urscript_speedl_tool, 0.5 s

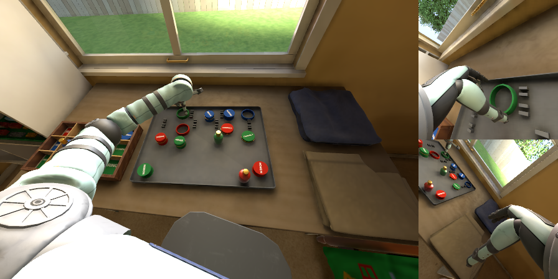R 413 206 9, 0 100 -1, -7 1 100, 81, tips 13 -10 103, 18 89 104, 3 90 105. L -170 496 520, 0 100 0, 63 0 -78, 53, tips 12 5 105, 13 -83 105, 5 -37 62. Camera 548, -5 83 55, 100 6 0

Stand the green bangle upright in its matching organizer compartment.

speedl(in_tool([0.000, 0.000, 0.000, 0.00, 0.00, 0.00]), a=5) # right
rq_move(0) # right
set_thumb([0.000, 0.000, 0.000]) # right
set_index([0.000, 0.000, 0.000]) # right
set_middle([0.000, 0.000, 0.000]) # right
speedl(in_tool([-0.002, -0.001, 0.059, 0.00, 0.00, 0.00]), a=5) # left
rq_move(89) # left
set_thumb([0.000, 0.000, 0.000]) # left
set_index([0.000, 0.000, 0.000]) # left
set_middle([0.000, 0.000, 0.000]) # left
